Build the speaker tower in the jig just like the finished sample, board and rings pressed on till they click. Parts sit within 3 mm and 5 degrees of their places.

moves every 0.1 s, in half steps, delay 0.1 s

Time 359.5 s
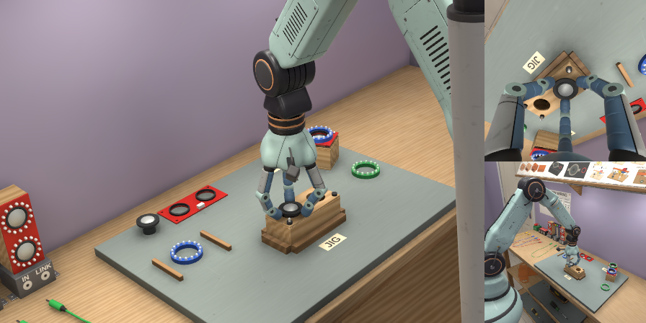C529 R507672519500600500412500547040t500473646i525514646m475514647e540547468

Ri503502501
Rt500497501i503502501m497502501
Rt500499500i504502501
Rm497502501
Ri505503502
Rm496502501
hold
R498500499500500500500t500499500i506504502m495502501
R498482499504500505500
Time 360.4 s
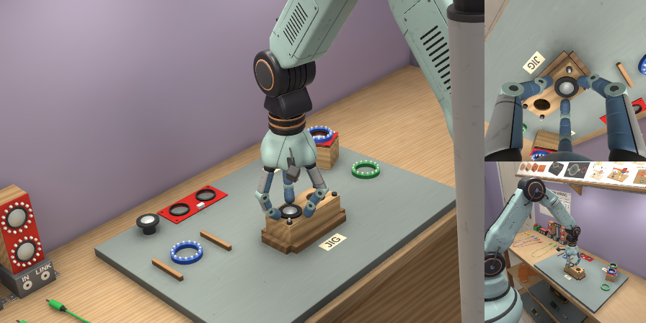C529 R507672519500600500412500547045t500469646i526515646m473516646e540547468

R496462499510500510500i505503501m498501500
R482454502518500517500i499499499m502500500
R463460504523500523500i497498499m503499500
R447474507526500525500
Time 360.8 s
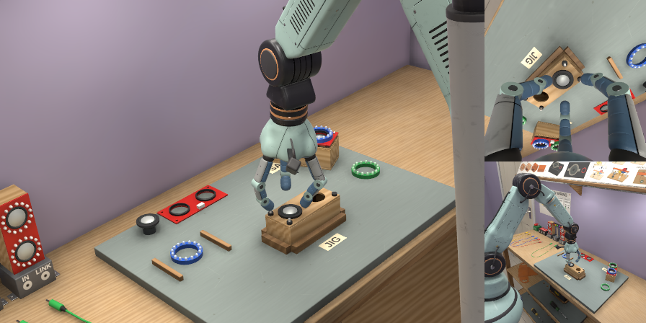C529 R505666520492599508412489547053t500468647i531518648m470517647e544543463

R433492510525500524500i498499499
R417508511523500523500
R408516515519500518500m500500499
R402520516512500511500
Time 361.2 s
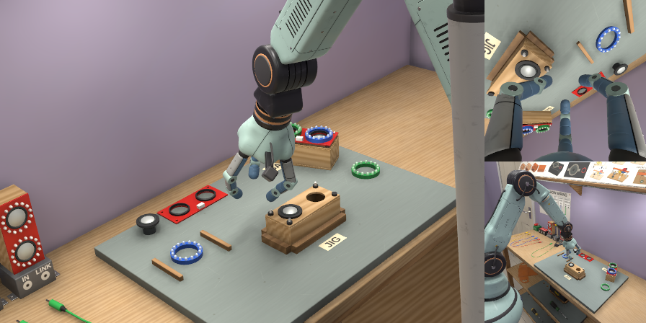C529 R490663522475593526416465543048t500468646i528516646m472516647e542541459

R398524518504500505500
R398524518493500495500
R398524518486502488500
R406522518481502482500
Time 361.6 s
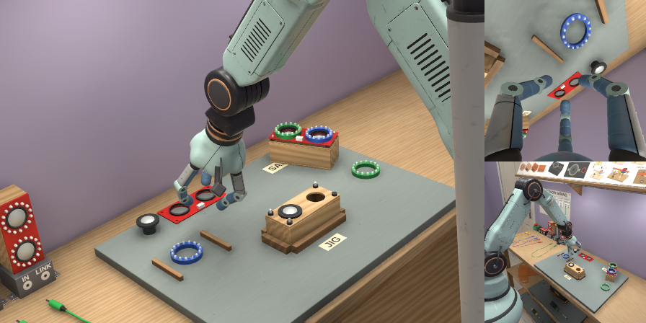C529 R469667526473592529417462542048t500468646i528516646m472516646e530550464

R419518515476500479500
R429516515473500476500
R435516514475500476500
R443514512479500481500
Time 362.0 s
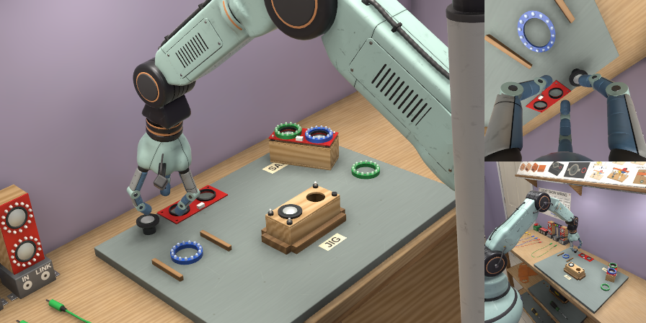C529 R451672529489599512413484547048t500468646i528516646m472516646e515568472

R454510510483500486500
R477504506
hold
R500498500500500500500
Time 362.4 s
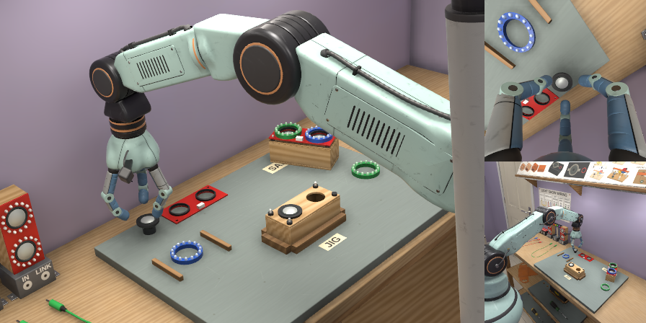C529 R441674531500600500413500548048t500468646i528516646m472516646e506589478

hold
hold
hold
hold
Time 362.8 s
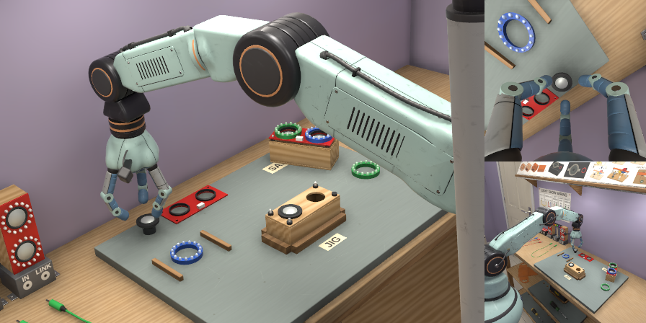C529 R441674531500600499413500548048t500468646i528516646m472516646e506589478

R507516505502500501500
R513534506
R509534504
R503526502
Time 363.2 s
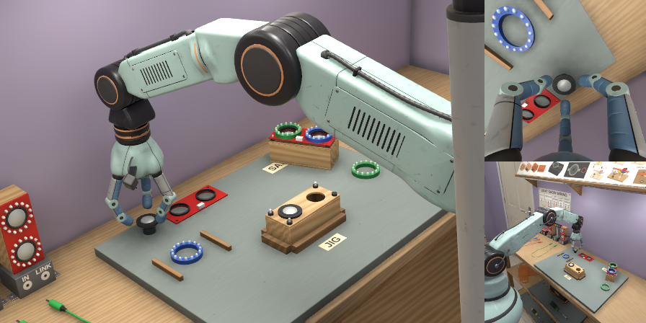C529 R443678532500600500413500548048t500468646i528516646m472516646e506589478

R500514500
R500504500
hold
Rt500505500i496498500m504498500
hold
